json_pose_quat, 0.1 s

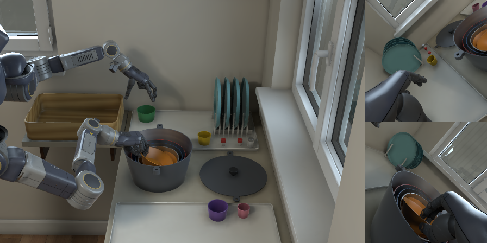R 500 192 116, 39 5 -92, 88 25 39, 0, tips 16 40 123, 25 54 126, 6 54 126, -10 43 56, -22 42 51. L 503 501 191, -1 0 -100, -99 17 1, 96, tips 15 10 124, 24 -104 125, 6 -104 125, -10 -40 66, -22 -39 59. Base. Camera 503 -1396 1206, 8 85 -51, 100 -9 1
{"right": {"position": [0.500, 0.192, 0.116], "rotation": [0.143, 0.594, 0.778, 0.143], "gripper": 0.000, "thumb": [0.016, 0.040, 0.123], "index": [0.025, 0.054, 0.126], "middle": [0.006, 0.054, 0.126], "ring": [-0.010, 0.043, 0.056], "little": [-0.022, 0.042, 0.051]}, "left": {"position": [0.503, 0.501, 0.191], "rotation": [0.003, 0.643, -0.766, -0.001], "gripper": 0.096, "thumb": [0.015, 0.010, 0.124], "index": [0.024, -0.104, 0.125], "middle": [0.006, -0.104, 0.125], "ring": [-0.010, -0.040, 0.066], "little": [-0.022, -0.039, 0.059]}, "base": [0.000, 0.000, 0.000]}

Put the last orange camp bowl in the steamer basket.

{"right": {"gripper": 0.002, "thumb": [0.015, 0.038, 0.122], "index": [0.025, 0.057, 0.124], "middle": [0.006, 0.056, 0.125], "little": [-0.021, 0.041, 0.051]}}
